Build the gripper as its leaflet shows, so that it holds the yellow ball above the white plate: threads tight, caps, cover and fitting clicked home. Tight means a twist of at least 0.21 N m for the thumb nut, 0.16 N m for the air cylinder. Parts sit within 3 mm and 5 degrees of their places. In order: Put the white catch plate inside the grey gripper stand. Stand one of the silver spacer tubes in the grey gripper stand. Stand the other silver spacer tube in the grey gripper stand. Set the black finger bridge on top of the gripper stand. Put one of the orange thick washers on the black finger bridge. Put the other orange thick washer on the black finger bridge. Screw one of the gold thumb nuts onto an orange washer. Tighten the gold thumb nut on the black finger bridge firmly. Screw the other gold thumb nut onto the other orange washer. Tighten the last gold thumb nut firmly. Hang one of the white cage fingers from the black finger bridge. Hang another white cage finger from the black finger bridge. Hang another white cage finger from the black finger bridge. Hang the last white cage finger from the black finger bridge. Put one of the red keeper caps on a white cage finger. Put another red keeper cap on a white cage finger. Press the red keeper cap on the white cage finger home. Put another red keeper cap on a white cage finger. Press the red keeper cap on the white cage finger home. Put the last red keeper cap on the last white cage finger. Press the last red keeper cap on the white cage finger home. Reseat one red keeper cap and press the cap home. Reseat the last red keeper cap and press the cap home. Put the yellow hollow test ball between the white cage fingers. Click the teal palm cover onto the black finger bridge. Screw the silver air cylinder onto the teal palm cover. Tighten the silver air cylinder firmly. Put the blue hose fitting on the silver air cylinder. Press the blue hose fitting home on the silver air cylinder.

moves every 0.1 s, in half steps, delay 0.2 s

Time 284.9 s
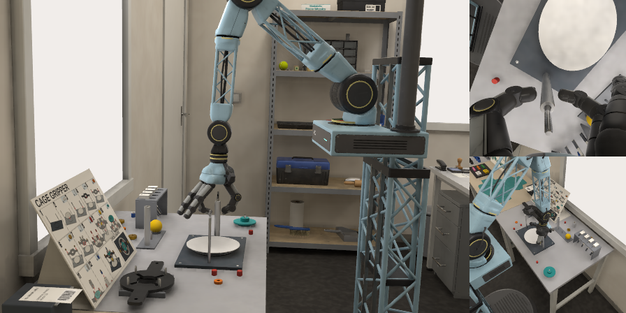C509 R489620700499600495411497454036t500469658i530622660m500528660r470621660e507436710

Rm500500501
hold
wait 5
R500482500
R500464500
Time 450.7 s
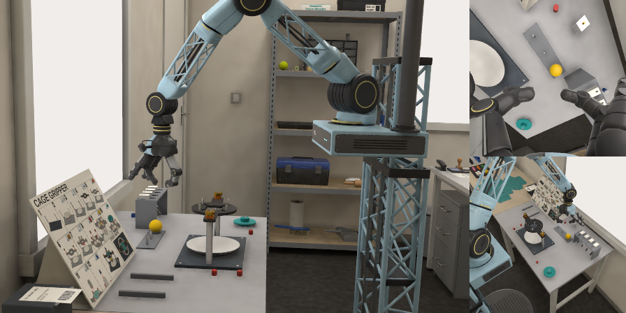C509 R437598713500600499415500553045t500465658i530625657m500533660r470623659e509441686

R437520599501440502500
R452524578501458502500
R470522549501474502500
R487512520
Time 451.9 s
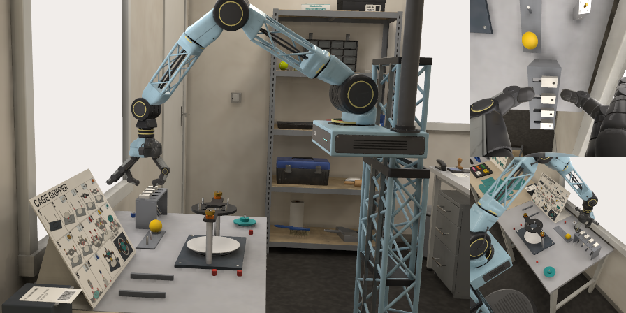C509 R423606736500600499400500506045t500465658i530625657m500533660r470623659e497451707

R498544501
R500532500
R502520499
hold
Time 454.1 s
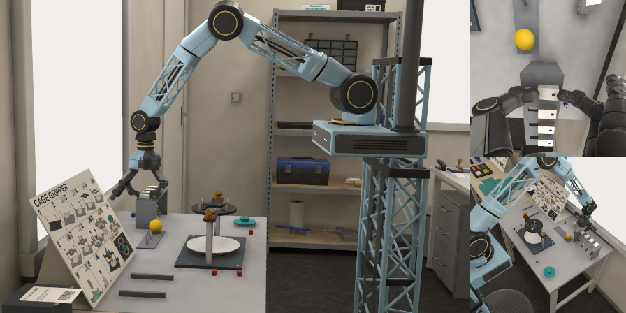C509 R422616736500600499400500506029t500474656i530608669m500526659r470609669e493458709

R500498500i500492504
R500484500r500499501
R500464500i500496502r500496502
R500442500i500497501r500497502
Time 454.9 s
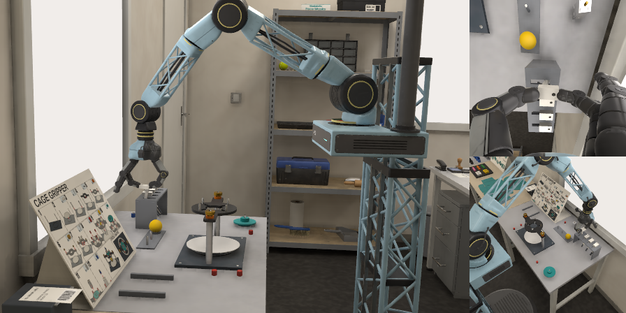C509 R422603735500600499400500505029t500473657i530595676m500526659r470604672e499448707

R506416495500504500500r500498501
R529414472499512498500r500496502
R555420447499522498500
R574436425500528497500
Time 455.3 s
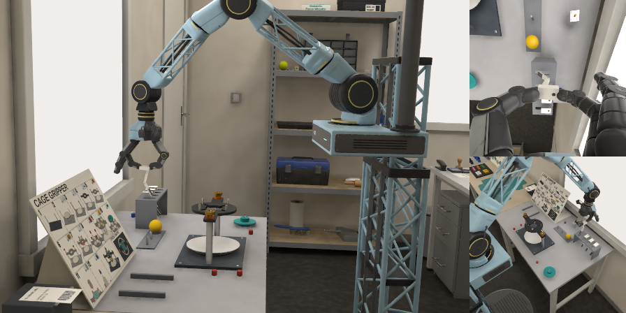C509 R423585735499600499400499508029t500474657i530595676m500526659r470602673e508436705

R585456414500532497500r500498501
R590474410500536497500e574452432
R593482411499538498500e573460434
R591488409499538498500e572464439
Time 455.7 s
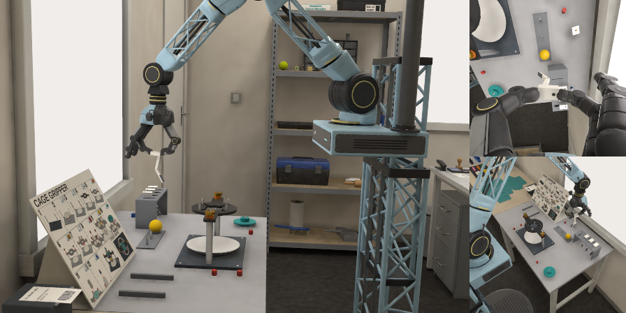C509 R439573719500600499404500529029t500473657i530595676m500526659r470599675e524423693

R591494409500538497500
R591502409500536497500
R591508409500534497500
R591518409499532498500
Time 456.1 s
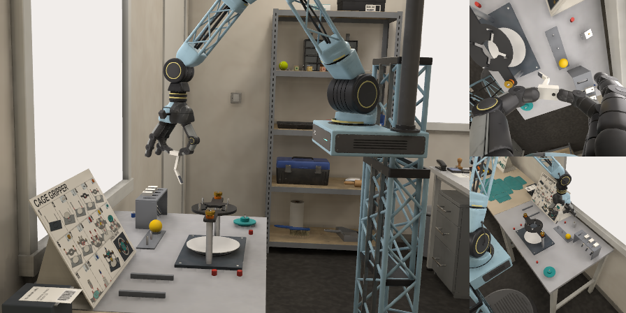C509 R459570699499600499416500555029t500473657i530595676m500526659r470598675e539416681

R586526415500528500500
R565536437499520498500
R541538461500514497500
R518526484
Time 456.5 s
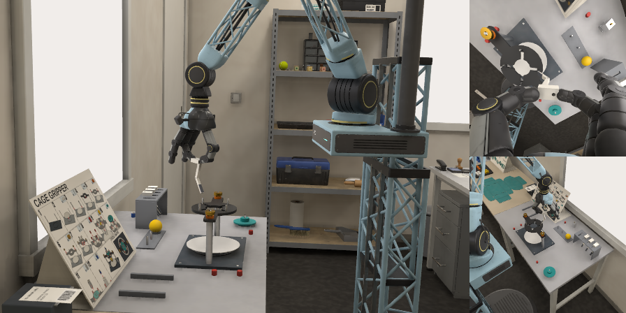C509 R477575681499600500431500572029t500473657i530595676m500526659r470598675e550414672

hold
hold
hold
hold
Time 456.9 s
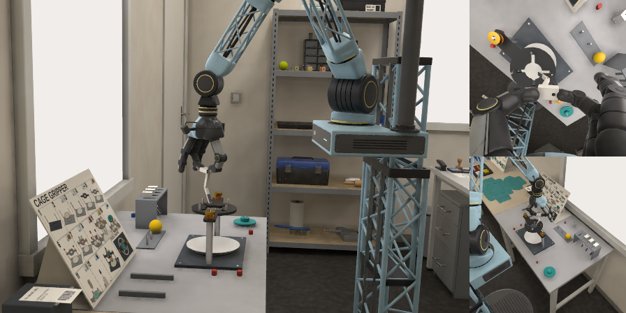C509 R481579677500600500434500575029t500473657i530595676m500526659r470598675e549416669

hold
R498522501493500498500
R497542502491500495500
R495554504494500495500
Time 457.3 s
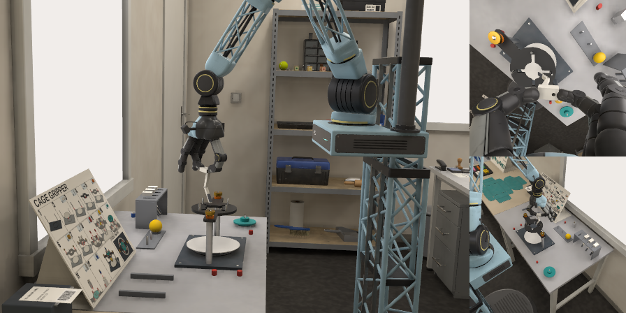C509 R481579677500600499434501575029t500473657i530595676m500526659r470598675e547416670

R500552500
R504550499e464528495
R501548502e466528496
R500542503e470524498
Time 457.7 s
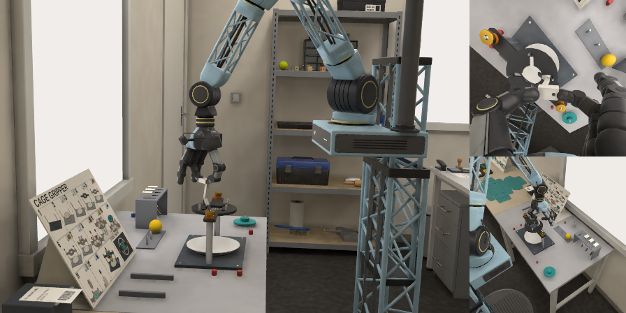C509 R481590677503600495434506575029t500473657i530595676m500526659r470598675e537422671

R500530500
R500514500
hold
hold
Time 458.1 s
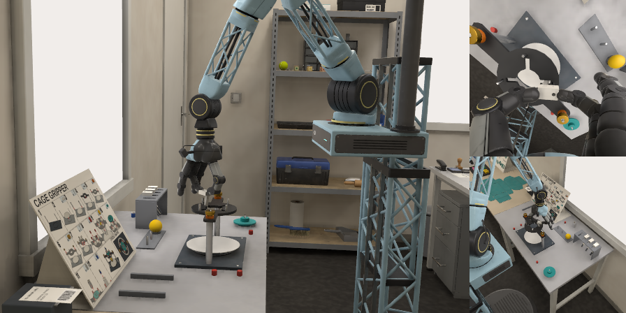C509 R481598677503600495434506575029t500473657i530595676m500526659r470598675e532427670

hold
R500506500498502501500
R501514502t500516492m500476489r500499500
R501518502500502500500
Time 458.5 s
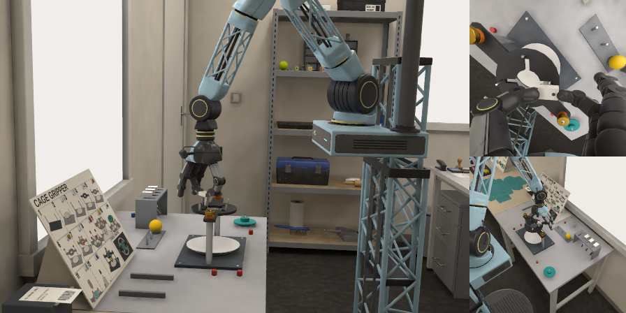C509 R481599677503600495434506575029t500473657i530595676m500526659r470598675e532427671

R502516499
R502510499t500515492r500498501
hold
hold
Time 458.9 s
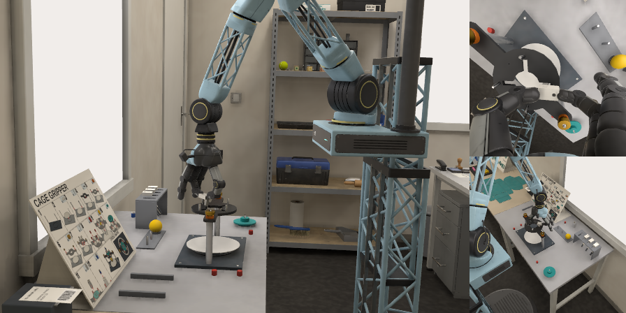C509 R481601678502600495435505576028t500474656i530595676m500526659r470597676e530428671

R502488499
R502468499
R500452500
R500450500
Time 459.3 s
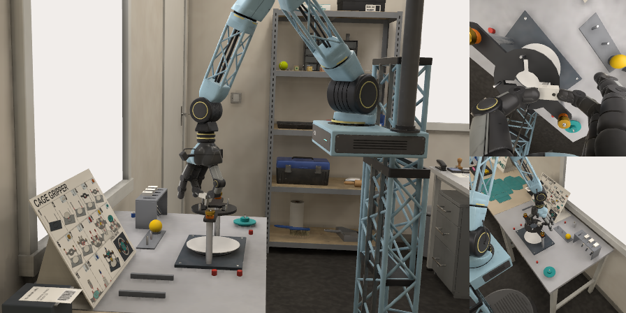C509 R481598677502600495435506576028t500474656i530595676m500526659r470595676e533426671

R500470500
R500490500
hold
hold
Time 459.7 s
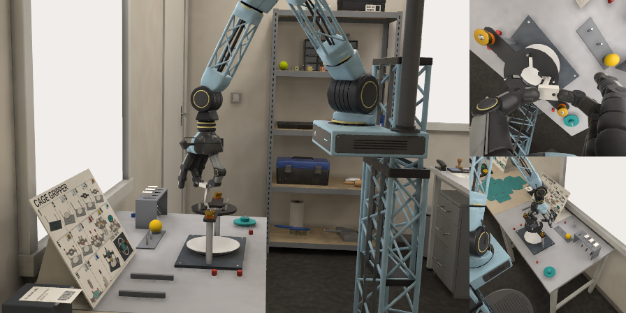C509 R481591677502600495435506576028t500474656i530595676m500526660r470595676e537422671

R500516500
R500534500500498500500
R498542501
R498538501
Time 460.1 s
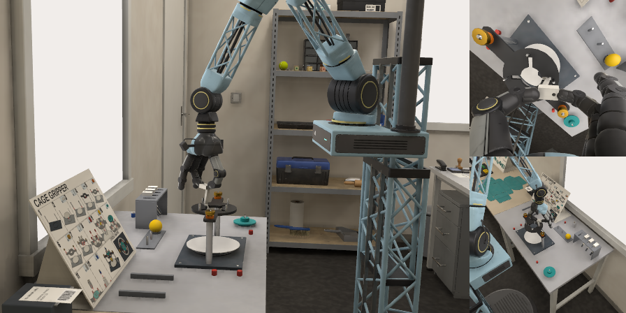C509 R481595677503600495434506575028t500474656i530595676m500526660r470595676e535424671

R500530500
R501522502
R503512500
hold
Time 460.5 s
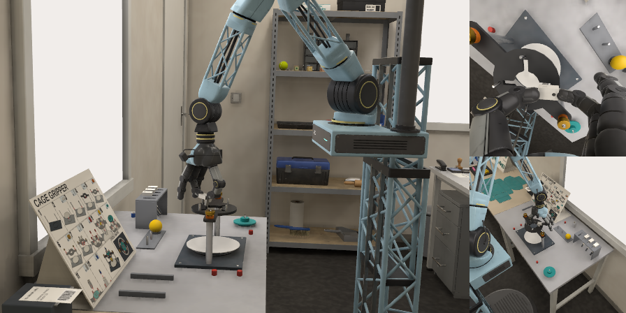C509 R481602677503600495434506575028t500474656i530595676m500526660r470595676e529428671

hold
R500510500
R501518502
R501520502
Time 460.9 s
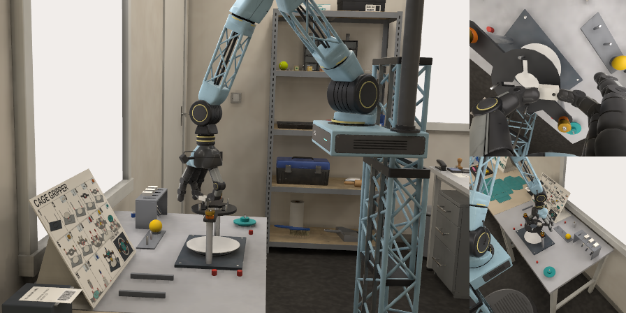C509 R481603677502600495434506575029t500474656i530595676m500526660r470595676e528429671

R501514502e489512493
R501508502e497508492
Re499502498
hold
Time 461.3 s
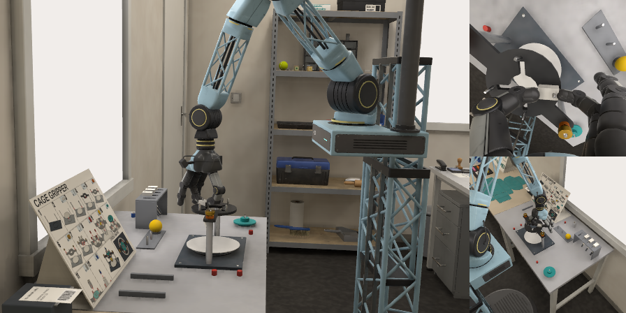C509 R481606677502600495434506575028t500474656i530595676m500526659r470595676e527431670

hold
Rt500508496m500487495
R500502500t500500501m500499500
R500500500t500499500m500500501
hold
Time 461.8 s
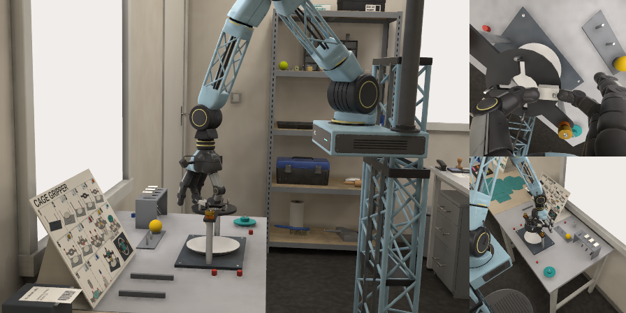C509 R481606677502600495434505575029t500473656i530595676m500526659r470595676e527431670

Rt500500499m500501500
Rt500499499
Rt500495500i500502499m500505500r500502499
Rt500492501i500515492m500507501r500515491
Ri500520489m500508501r500517491
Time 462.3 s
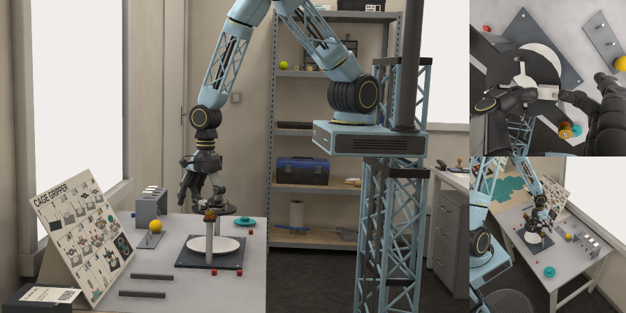C509 R481606677503600495434506575034t500470656i530595676m500528659r470595676e527431670

Rt500496501i500519488m500508502r500516490
R500500500t500499501i500514490r500515489
Ri500510492m500499500r500512490
Ri500507494r500509493
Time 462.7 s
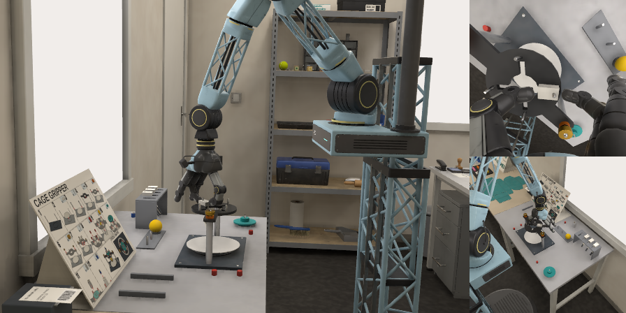C509 R481606677503600495434506575049t500464657i530617663m500537660r470615665e527431670

Rr500505496
R498488501i500502498m500498500
R500466503
R483456523500494500500
